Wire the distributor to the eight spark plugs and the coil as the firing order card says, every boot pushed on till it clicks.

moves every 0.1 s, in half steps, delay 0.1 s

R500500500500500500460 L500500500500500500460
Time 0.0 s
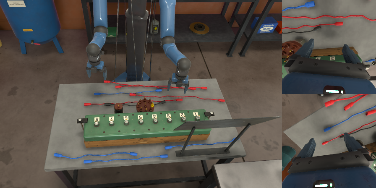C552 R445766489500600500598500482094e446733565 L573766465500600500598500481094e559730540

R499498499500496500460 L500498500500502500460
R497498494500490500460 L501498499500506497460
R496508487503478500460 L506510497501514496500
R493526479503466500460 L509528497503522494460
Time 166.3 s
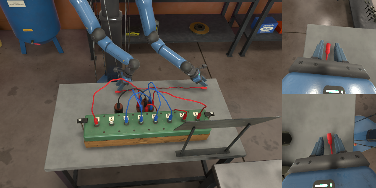C552 R477795492454588488475500597036e443727547 L636794506576565496494501400036e534737560

hold
hold
R500506500 L499508499
R500514500 L499516499
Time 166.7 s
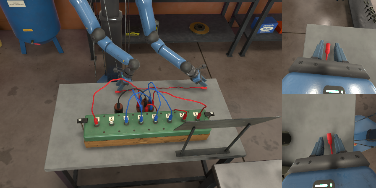C552 R477796492454588488475500597036e443727547 L636794505576565495494500400036e534737560

R500526497 L500524497499498499500
R500534497 L500534497499498496500
R500536500 L499538499
R500532500500500497464 L497534500499500499464
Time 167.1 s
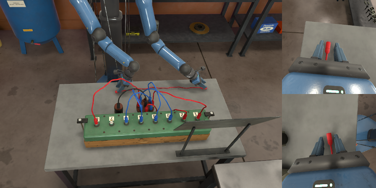C552 R477802491454588488475500597036e445725545 L636801505577564496495500400036e536736558

R500522500 L500522500
R500512500 L500512500
hold
hold
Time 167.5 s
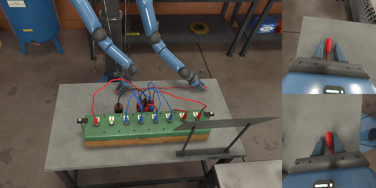C552 R477806491455588488475500597026e446724545 L636805505577563495495499400036e537735557

hold
hold
R500496500 L500496500
R500492500 L500492500
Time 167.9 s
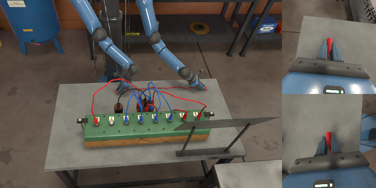C552 R477806491455589488475500597018e446724545 L636805505577563495495499400018e537735557

R499484501 L499484501
R499478501 L499478501
R500476500 L500476500
R500478500 L500478500
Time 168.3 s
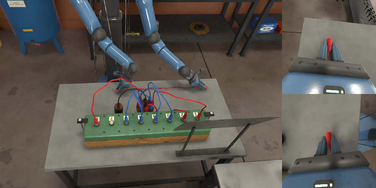C552 R477802491455589488475500597018e444726546 L636802505577563495494499400018e535736558

R499488501 L501488501
L500496500
L500498500
hold
